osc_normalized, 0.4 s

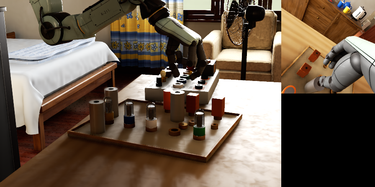R 679 -106 153, 1 1 -100, 99 -11 0, 33, tips 20 30 148, 30 82 150, 8 82 150, -14 48 79. Camera 911 -1252 433, -29 91 -28, 95 30 -2

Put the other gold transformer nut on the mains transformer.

[0.064, -0.403, -0.315, -0.005, 0.008, -0.147, 0.42, 0.000, 0.000, 0.000, 0.000, 0.000, 0.000, 0.000, 0.000, 0.000, 0.000, 0.000, 0.000]
